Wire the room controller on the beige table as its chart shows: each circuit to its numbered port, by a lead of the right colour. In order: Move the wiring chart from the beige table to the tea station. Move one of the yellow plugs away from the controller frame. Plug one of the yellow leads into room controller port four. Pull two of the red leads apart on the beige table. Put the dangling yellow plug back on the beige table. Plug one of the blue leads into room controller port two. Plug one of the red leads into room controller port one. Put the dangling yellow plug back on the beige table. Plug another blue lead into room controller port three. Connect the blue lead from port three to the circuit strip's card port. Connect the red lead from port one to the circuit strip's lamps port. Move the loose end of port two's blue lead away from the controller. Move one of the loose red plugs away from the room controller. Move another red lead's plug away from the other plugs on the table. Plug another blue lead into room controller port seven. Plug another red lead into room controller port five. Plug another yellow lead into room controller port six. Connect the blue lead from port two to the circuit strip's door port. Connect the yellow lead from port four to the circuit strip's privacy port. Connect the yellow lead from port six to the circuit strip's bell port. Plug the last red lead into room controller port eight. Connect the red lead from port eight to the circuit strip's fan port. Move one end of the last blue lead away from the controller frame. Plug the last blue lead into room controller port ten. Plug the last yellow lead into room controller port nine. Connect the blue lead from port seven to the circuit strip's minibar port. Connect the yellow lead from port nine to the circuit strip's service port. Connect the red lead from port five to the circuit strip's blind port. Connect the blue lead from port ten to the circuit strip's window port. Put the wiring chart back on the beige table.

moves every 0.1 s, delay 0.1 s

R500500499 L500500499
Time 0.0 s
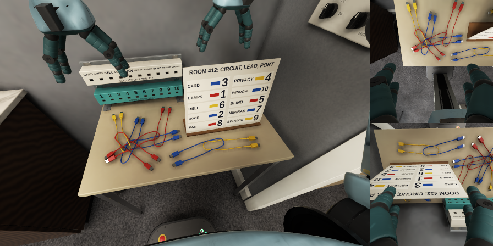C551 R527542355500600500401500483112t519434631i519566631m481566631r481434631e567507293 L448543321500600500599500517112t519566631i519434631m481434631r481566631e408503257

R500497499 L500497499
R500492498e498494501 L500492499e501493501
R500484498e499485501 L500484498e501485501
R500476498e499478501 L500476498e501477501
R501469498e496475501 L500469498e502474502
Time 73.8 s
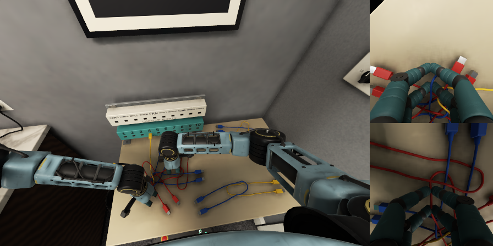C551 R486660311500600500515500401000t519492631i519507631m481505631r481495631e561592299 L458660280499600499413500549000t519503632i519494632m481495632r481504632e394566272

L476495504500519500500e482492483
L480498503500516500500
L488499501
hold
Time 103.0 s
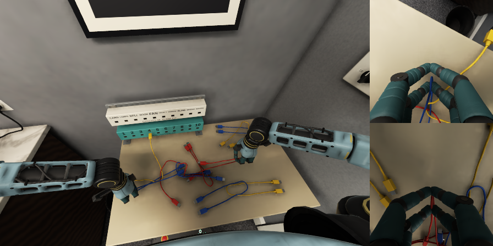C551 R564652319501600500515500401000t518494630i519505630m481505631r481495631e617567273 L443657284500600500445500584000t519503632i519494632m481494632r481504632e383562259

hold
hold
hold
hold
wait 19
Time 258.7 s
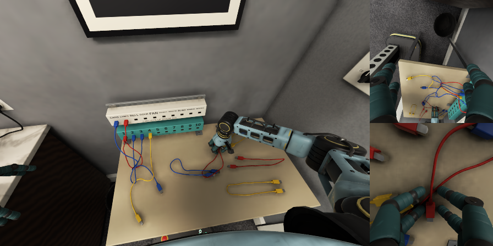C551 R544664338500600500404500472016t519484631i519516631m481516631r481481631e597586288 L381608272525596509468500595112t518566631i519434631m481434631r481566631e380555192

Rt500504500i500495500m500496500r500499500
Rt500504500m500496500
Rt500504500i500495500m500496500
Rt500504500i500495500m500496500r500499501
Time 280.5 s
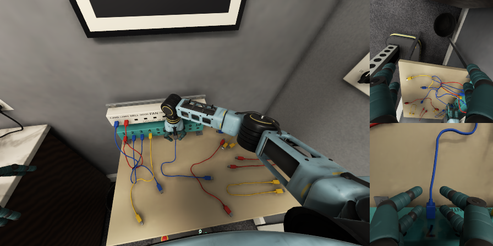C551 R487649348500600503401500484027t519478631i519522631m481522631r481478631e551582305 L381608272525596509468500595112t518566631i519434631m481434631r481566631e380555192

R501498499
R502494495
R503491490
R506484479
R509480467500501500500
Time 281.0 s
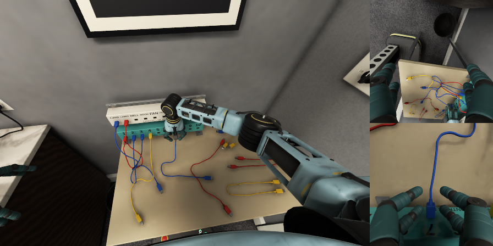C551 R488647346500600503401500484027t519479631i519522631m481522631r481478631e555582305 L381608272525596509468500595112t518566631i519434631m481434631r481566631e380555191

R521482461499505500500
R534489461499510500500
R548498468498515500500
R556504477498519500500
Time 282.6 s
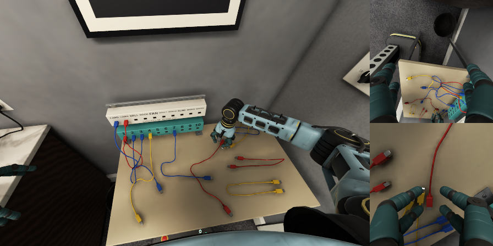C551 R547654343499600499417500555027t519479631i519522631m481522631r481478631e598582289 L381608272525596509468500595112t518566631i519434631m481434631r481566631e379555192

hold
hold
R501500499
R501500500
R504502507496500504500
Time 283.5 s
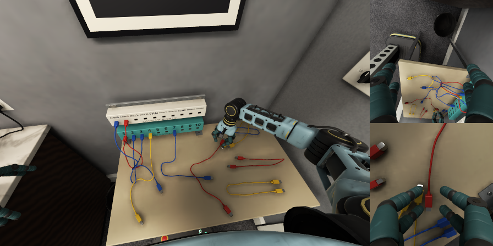C551 R549657349488599489417497555027t519479631i519522631m481522631r481478631e593584293 L381608272525596509468500595112t518566631i519434631m481434631r481566631e380555192

R508511521491500512500
R505512511495500507500
R502512504498500503500
R502509497
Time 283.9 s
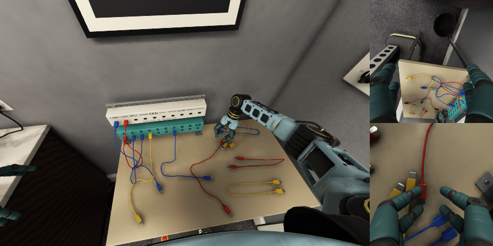C551 R551661355475594478418492556027t519479631i519522631m481522631r481478631e584585297 L381608272525596509468500595112t518566631i519434631m481434631r481566631e380555191

R503506492
R503503488
R501501485
R500501484
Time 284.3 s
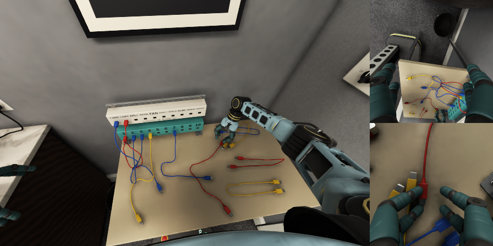C551 R551663353475594478418492556027t519479631i519522631m481522631r481478631e587586295 L381608272525596509468500595112t518566631i519434631m481434631r481566631e380555192

R501500485
R503500487
R505500488
R501500489
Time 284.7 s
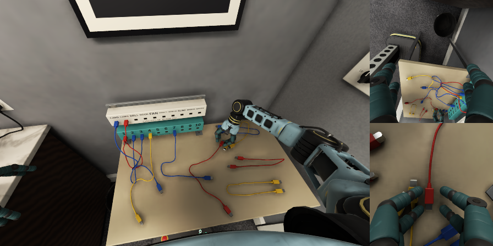C551 R552663348476595478418492556027t519479631i519522631m481522631r481479631e592586292 L381608272525596509468500595112t518566631i519434631m481434631r481566631e380555192

R495500490t500499501
R490500492r500499501e501498500
R489500493
R491500495
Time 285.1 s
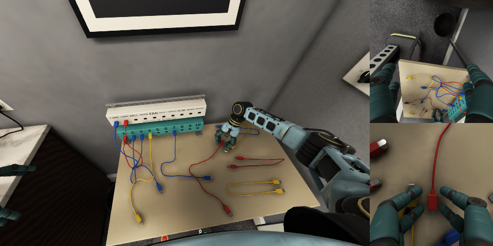C551 R550663345476595478418492556028t519478632i519522631m481522631r481479631e593586291 L381608272525596509468500595112t518566631i519434631m481434631r481566631e379555192

hold
hold
hold
R498501496502501497500
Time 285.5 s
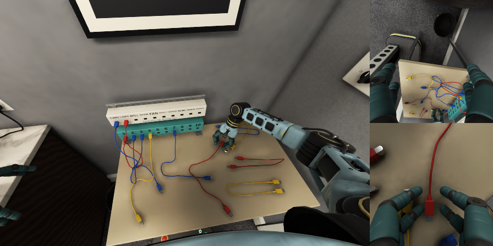C551 R548663345476595478418492556028t519478632i519522631m481522631r481478631e593586291 L381609272525596509468500595112t518566631i519434631m481434631r481566631e380555192

R497501494503502493500
R496502492505503490500
R496501492505503490500
R498501494503502493500r500499500
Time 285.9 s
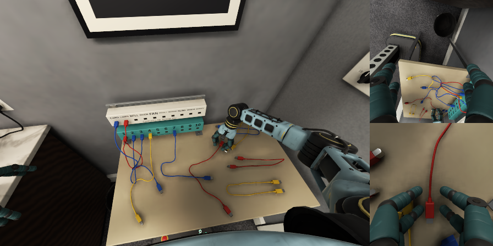C551 R547663343483597482418497558028t519478632i519522631m481522631r481479631e594586290 L381609272525596509468500595112t518566631i519434631m481434631r481566631e380555192

hold
hold
hold
R500501499t500506499i500495500m500495500r500506499
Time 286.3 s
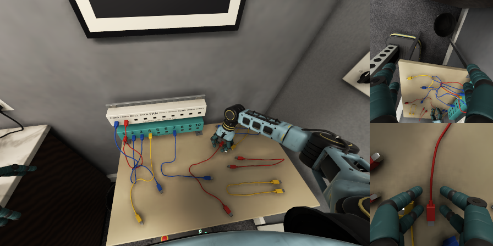C551 R547664342488598484419499559028t519478632i519522631m481522631r481478631e594586290 L381609272525596509468500595112t518566631i519434631m481434631r481566631e380555192

R500502499r500506500
Rt500506500m500495500
R501501499501500499500t500505500i500495500m500495500r500505500
R500502499504500497500t500505500m500495500r500505500
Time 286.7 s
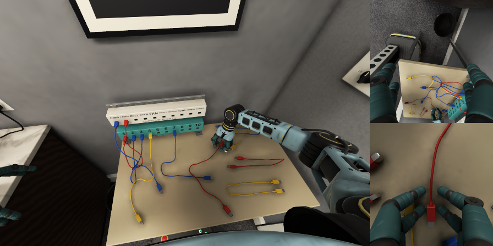C551 R547664342488598484419500559016t519485631i519516631m481516631r481483631e594586291 L381609272525596509468500595112t518566631i519434631m481434631r481566631e380555192

R500503498507499495500t500505500i500495500m500495500r500505500
R499504497510499492500t500505500i500495500m500495500r500503500
R499504497512500491500t500505500i500495500m500500499r500500499
R499503498510500493500t500505500i500495500m500501500
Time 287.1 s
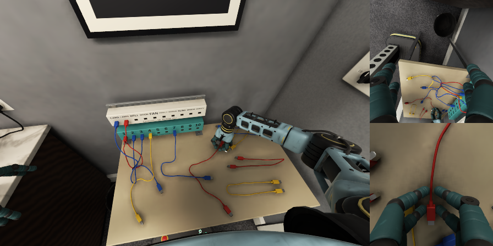C551 R547665342497600495419501558004t519491631i519511631m481514631r481484632e596586290 L381609272525596509468500595112t518566631i519434631m481434631r481566631e380555192

Rt500505500i500495500m500501500
R501501499t500505500i500495500
Rt500506500i500494500r500499500
Ri500493499
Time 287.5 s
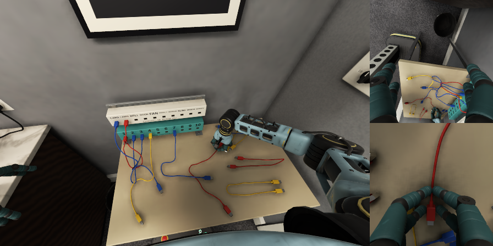C551 R547665342500600500419500558000t519494632i519509632m481515631r481484631e596586289 L381609272525596509468500595112t518566631i519434631m481434631r481566631e380555192

Ri500492499
Rt500509496i500489495m500492497r500506498
Rt500519489i500473484m500476488r500523490
Rt500528481i500461471m500465477r500535479
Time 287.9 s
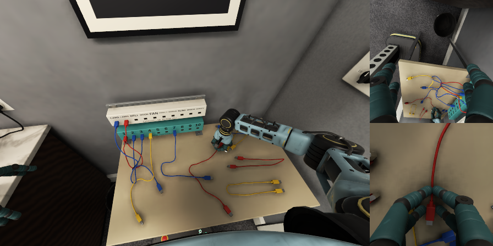C551 R547665342500600499419500558000t519495633i519508633m481512630r481485630e596586289 L381609272525596509468500595112t518566631i519434631m481434631r481566631e380555192

Rt500531478i500458466m500462473r500538475
Rt500529480m500463474
Rt500528480i500460467
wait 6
R501496499
R501489499
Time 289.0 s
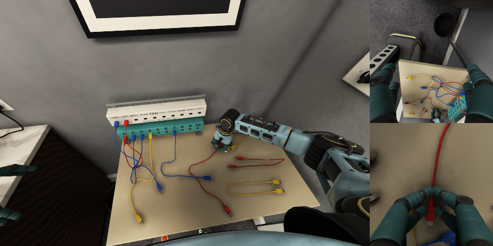C551 R547665342500600500419500558000t519498631i519507632m481511630r481486630e596585289 L381609272525596509468500595112t518566631i519434631m481434631r481566631e380555192

R497475498500499500500
R491464494500496500500
R478462487500491500500
R465467480499486500500
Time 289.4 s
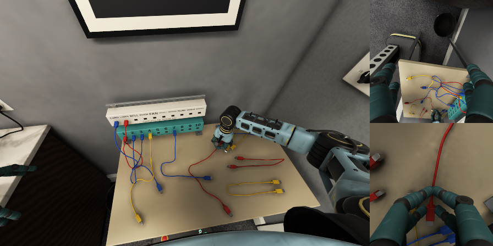C551 R545656341500600500417500556000t519498631i519507632m481511630r481486630e598582289 L381609272525596509468500595112t518566631i519434631m481434631r481566631e379555192

R454473477499483500500
R448477477499482500500e478501517
R444481480500482500500
R441485484501483500500
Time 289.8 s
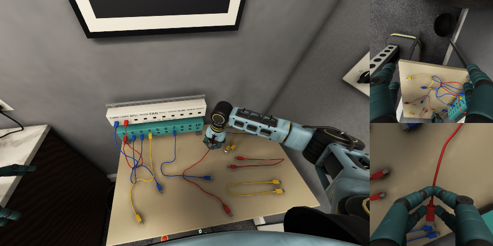C551 R529647333500600499408500539000t519498631i519507632m481511630r481486630e592583294 L381608272525596509468500595112t518566631i519434631m481434631r481566631e380556192

R439489486501483500500
R439491487501484500500
R438494487501484500500
R438497488502484501500
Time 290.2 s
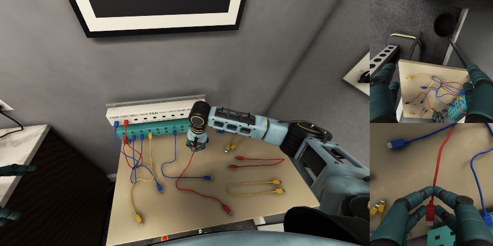C551 R508643329501600500402501520000t519498631i519507632m481511630r481486630e576585301 L381608272525596509468500595112t518566631i519434631m481434631r481566631e380555192

R438501489502484501500
R439504492502484501500
R439508497502484501500
R442510504502485501500
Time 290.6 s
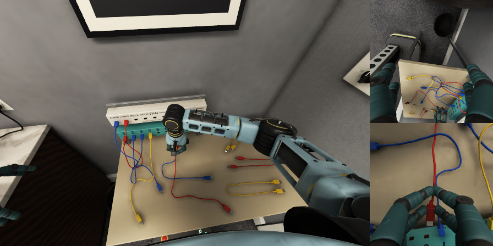C551 R486644326501600502400501501000t519498631i519507632m481511630r481486630e557586303 L381608272525596509468500595112t518566631i519434631m481434631r481566631e380555192

R451512513502487501500
R464512522502491501500
R479511525
R490509523
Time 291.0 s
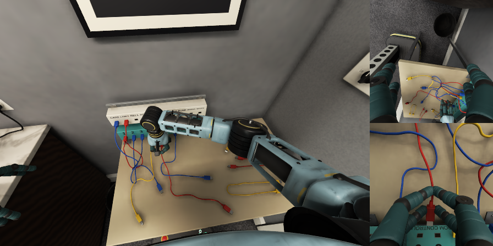C551 R470648331501600503401501486000t519498631i519507632m481511630r481486630e540584301 L381608272525596509468500595112t518566631i519434631m481434631r481566631e380555192

R497505516
hold
hold
hold
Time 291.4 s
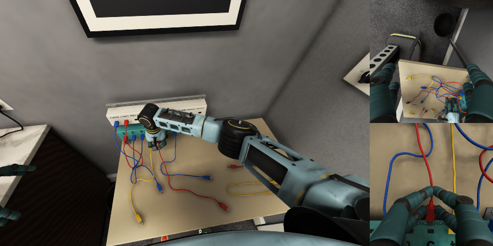C551 R468650336500600504401501485000t519498631i519507632m481511630r481486630e536583301 L381608272525596509468500595112t518566631i519434631m481434631r481566631e380555192

hold
hold
R502498504498497500500
R502497508496495500500
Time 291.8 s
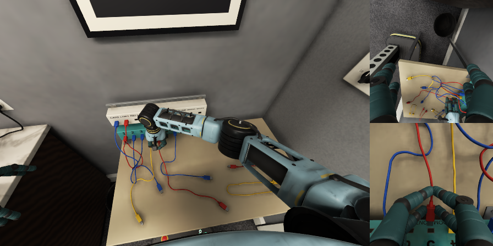C551 R468650336500600504401500485000t519498631i519507632m481511630r481486630e536583301 L381608272525596509468500595112t518566631i519434631m481434631r481566631e380555192

R501496509496495500500
R500498508
R500499506
R500499506
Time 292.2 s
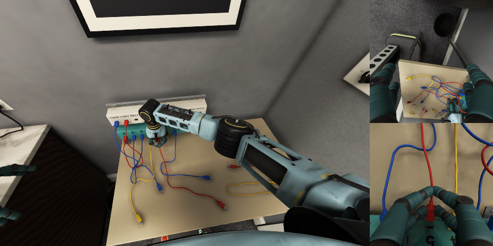C551 R468649339500600500402500481000t519498631i519507632m481511630r481486630e533581300 L381608272525596509468500595112t518566631i519434631m481434631r481566631e380555192

R501499505
R500499504
R501499503
hold
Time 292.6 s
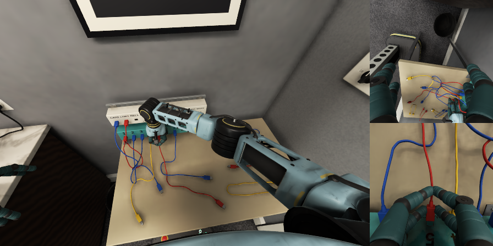C551 R467649341500600500402500480000t519498631i519507632m481511630r481486630e531580300 L381608272525596509468500595112t518566631i519434631m481434631r481566631e380555192

hold
hold
hold
hold
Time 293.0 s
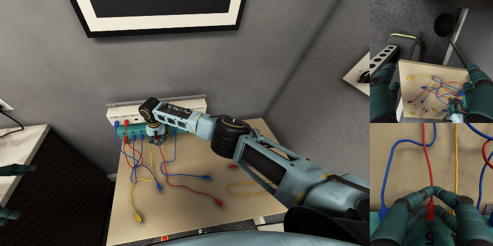C551 R467649341500600500402500480000t519498631i519507632m481511630r481486630e531580300 L381608272525596509468500595112t518566631i519434631m481434631r481566631e380555192

hold
R501499504
R501499508
R500499511
R500500513
